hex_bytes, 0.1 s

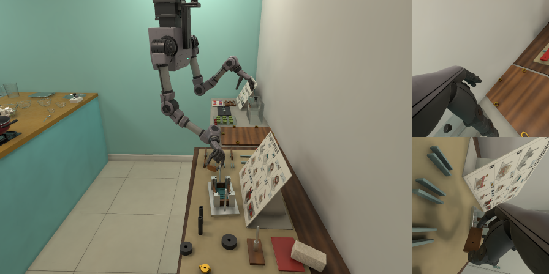R 41 719 1194, -45 64 -62, 75 -10 -66, 35, tips 15 11 124, 23 76 125, 5 45 63, -12 43 55, -28 40 51. L 291 452 1870, 0 100 0, -95 0 30, 96, tips 15 12 123, 26 -105 124, 5 -106 125, -16 -106 122, -40 -102 103. Base. Camera 788, 0 41 91, 100 0 0

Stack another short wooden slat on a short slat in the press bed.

8487F68317FA7F47F6CA7800800800800800800800800800800800800800800800800800800800800800000800800800800800800800800800800800800800800800800800800
